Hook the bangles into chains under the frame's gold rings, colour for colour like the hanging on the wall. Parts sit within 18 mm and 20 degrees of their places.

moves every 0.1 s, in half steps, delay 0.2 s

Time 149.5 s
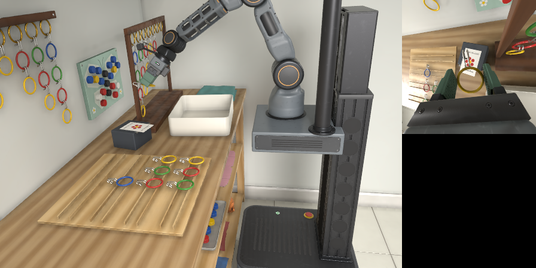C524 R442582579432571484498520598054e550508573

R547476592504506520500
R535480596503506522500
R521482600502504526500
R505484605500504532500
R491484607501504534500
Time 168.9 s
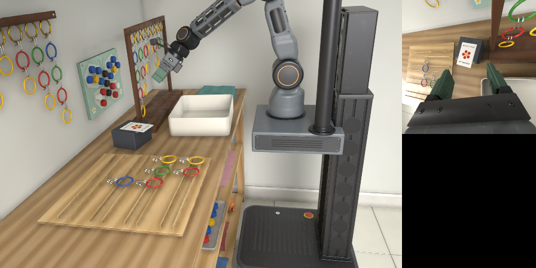C524 R448584569435575485498518598067e554506569

R473532400500496481500
R470534401499498483500
R469536403501500484500
R471538406503502484500
R471540406504502487500
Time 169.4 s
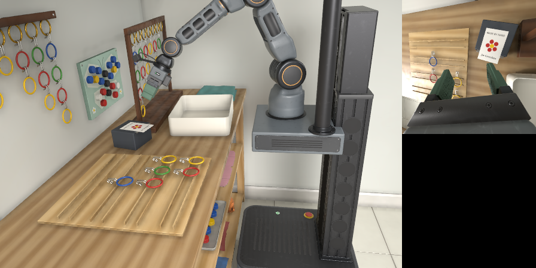C524 R441593542450585484498518598067e539512561

R473542406505504491500
R477542406506506494500
R481544407508508494500
R483548408510508497500
R485550408510510501500
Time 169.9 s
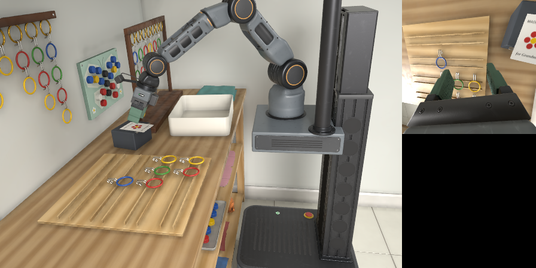C524 R434604516458590491504512599067e526525547

R488552410509510503500
R494554411509512505500
R495556416508512509500
R497556427506510508500
R498552444504508508500
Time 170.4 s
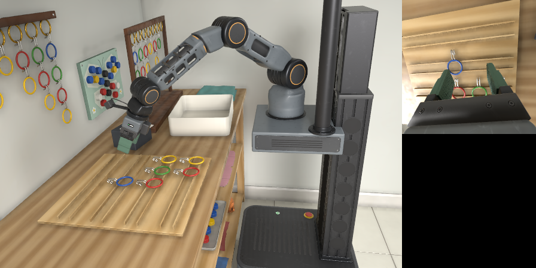C524 R431620489455589506516502599067e518543530

R494540466502504507500
R494528485501502504500
R497514495
R499504497500500500500
R500498500
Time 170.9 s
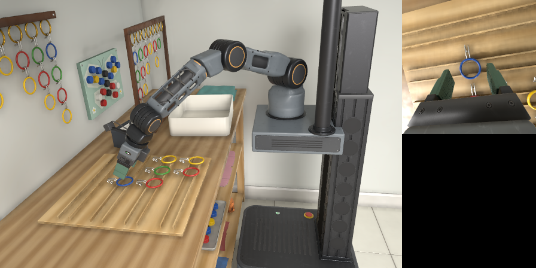C524 R430630480451587510520500598067e517555523

hold
hold
hold
R493514502
R486528504
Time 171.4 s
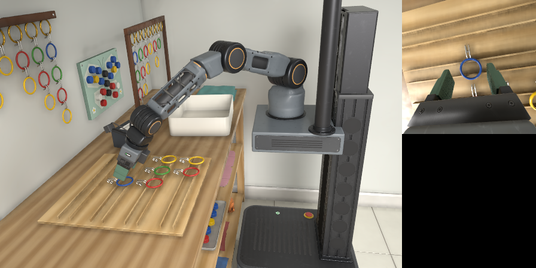C524 R430630480451587510520500598067e517555523

R485534506
R487530506500500500495
R490522505
R493516502
R496508501
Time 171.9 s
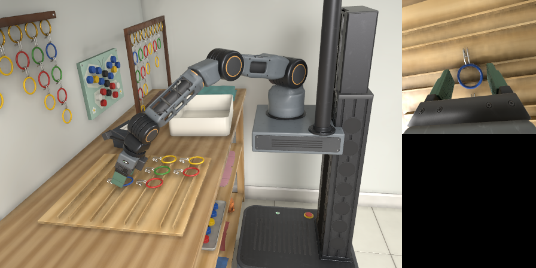C524 R426637481451587510520500598067e514562523

R497504501
R499502502500500500495
R500500500
R500498500500500500495
R500500500
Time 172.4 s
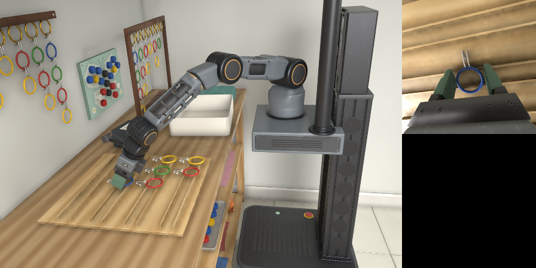C524 R426638482451587510520500598055e514563523

R500500500500500500495
hold
hold
R500478500
R503454505
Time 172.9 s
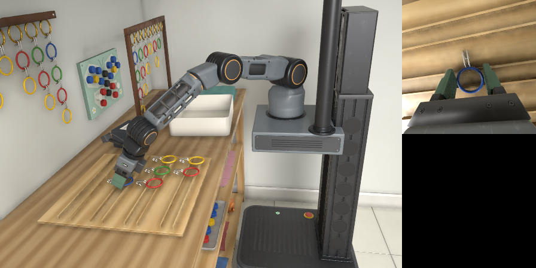C524 R426638482451587510520500598054e514563523

R507434523501498498500
R512426546502494494500
R521432570504494489500
R526446587504496487500
R527458594504496487500
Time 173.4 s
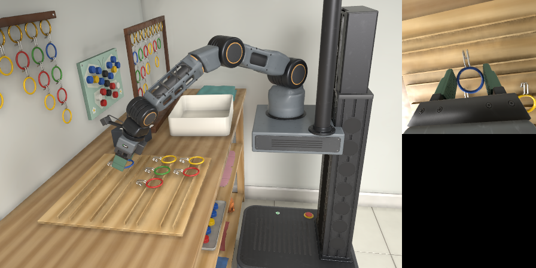C524 R428622491454589510517498599054e517546529

R529462596504496487500
R528462598502496488500
R528462598501496490500
R528464598501498492500
R526464598498498493500
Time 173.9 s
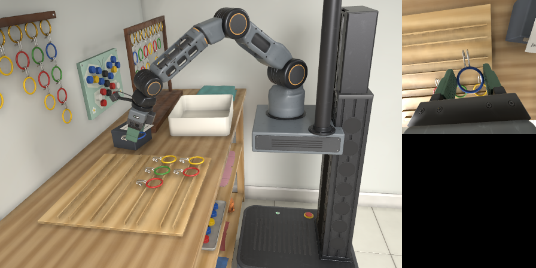C524 R437610520464593510512494599054e523528544

R526464598497498495500
R526462598497498495500
R525462595499500497500
R525462595497502501500
R525464595497502503500
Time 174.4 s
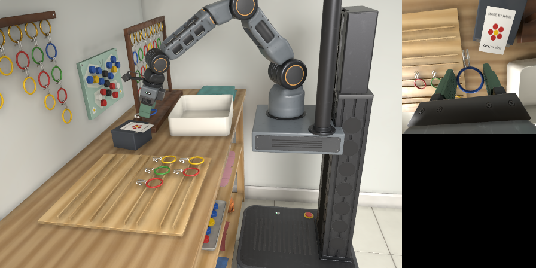C524 R443601543468594507510496599054e533516558

R524462597497504503500
R524462597499504504500
R524462597500506506500
R524462597499508508500
R523464594499510508500
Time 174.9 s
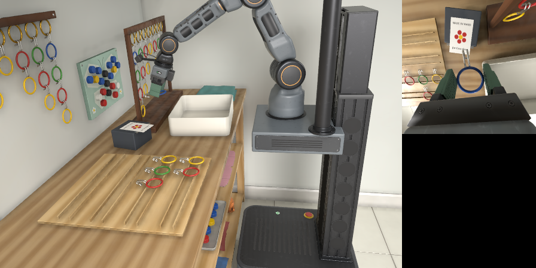C524 R450591570464593506513499599054e545509568

R520468583502508507500
R517474569502508507500
R511482550
R508488532
R504494514
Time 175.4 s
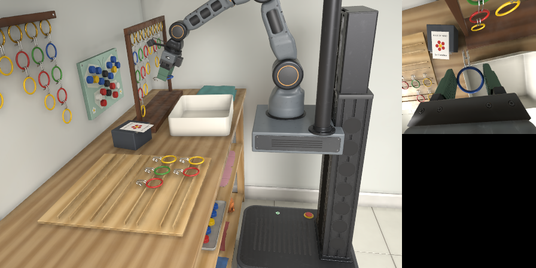C524 R455583591459591508520501598054e554506572

R501498504
hold
hold
B500500501
B496500508
B490500521
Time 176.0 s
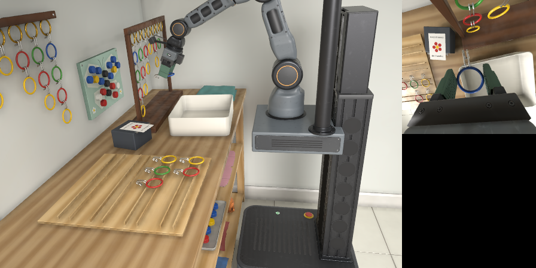C524 R456582593459591508520500598054e554506572

R503498497 B482499537
B476499551
B471498560
R501500498 B467498567
B465498571
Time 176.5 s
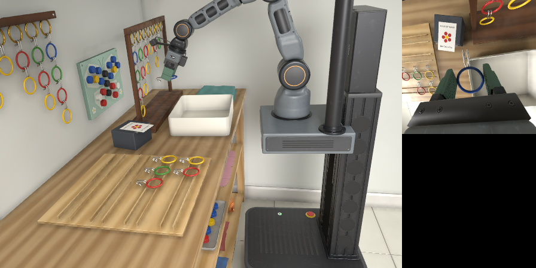C524 R462582574458591503508500600054e564506565

B465498571
B467498568
B470498562
B474498552
R497500501 B480499540
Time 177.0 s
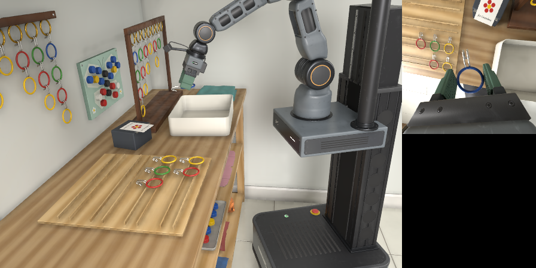C524 R483582538459591492481500598054e583506557

B486499526
R497500503 B493499511
B492500495
B481500477
R501498503 B466501459
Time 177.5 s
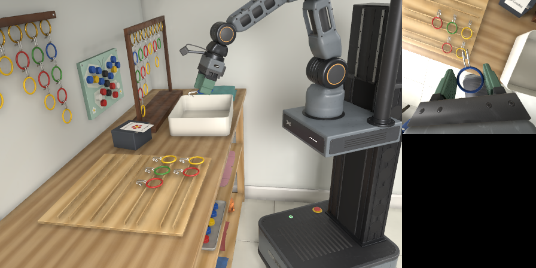C524 R494582526460591487471500596054e591506556

R505496504 B454502444
R501500504 B447503436
B446503437
B450503442
B459502453
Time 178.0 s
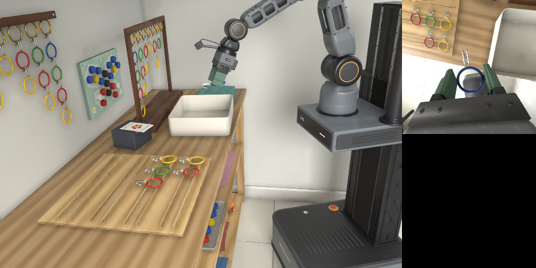C524 R511582555458591495488500599054e613506568

B473501469
R499502497 B489500488
R497502495
hold
hold
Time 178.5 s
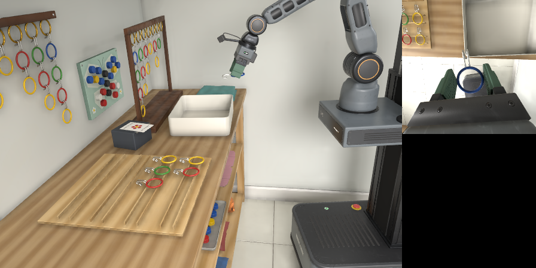C524 R525582573458591500501500600054e625506572

hold
hold
hold
hold
B503500499
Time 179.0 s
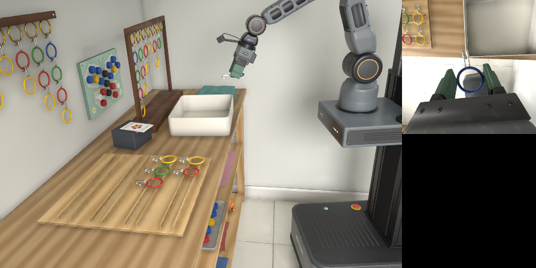C524 R525582572458591500500500600054e625506572

B511500495
B524500489
B536499484
B546499480
B554499479
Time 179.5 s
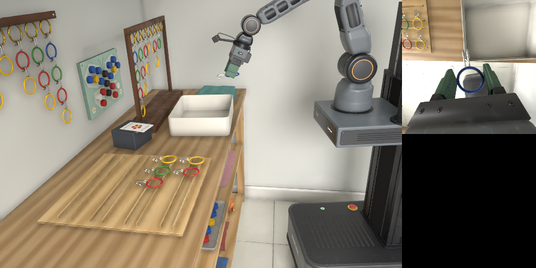C524 R513582578458591502504500600054e616506573

B560499477
B563499474
R499500502 B563498472
B561498473
B557499477
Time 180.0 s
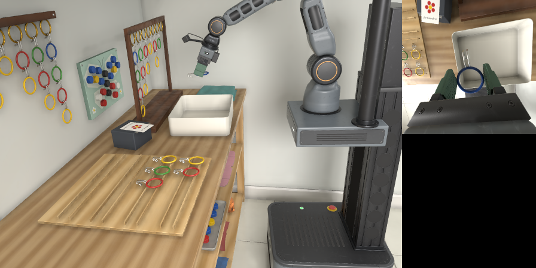C524 R484582592458591505513500599054e584506579

B549499482
B540499484
R503498499 B529500487
B517500494
hold
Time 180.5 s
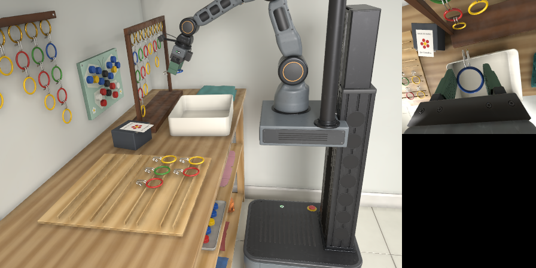C524 R461582606459591508520500598054e560506586

hold
hold
hold
R499494523
R497486547497502503500
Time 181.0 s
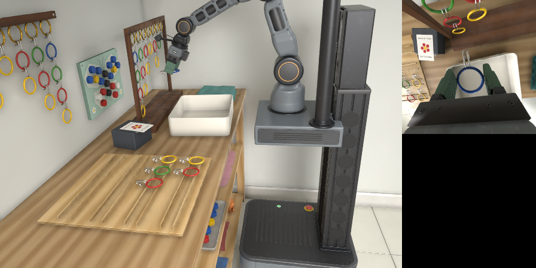C524 R460582607459591508520500598054e558506586

R496478573491506508500
R496474592488508511500
R500470601488508517500
R501468604487506521500
R501466602488504523500
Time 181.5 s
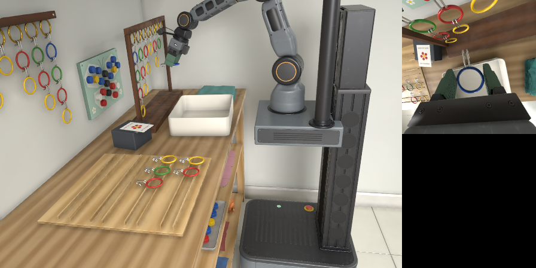C524 R460576627451587503524510596054e558507592

R501466602491502527500
R503466602494502532500
R503466602497502535500
R503468602500500536500
R503468598505500535500
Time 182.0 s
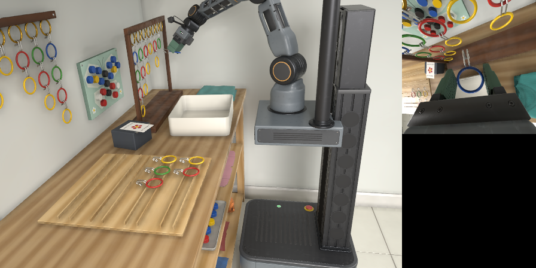C524 R460566658427569496520526595054e557509602

R502468594509502537500
R503468590511504535500
R503470590514506534500
R504470588516506533500
R501470585519506532500
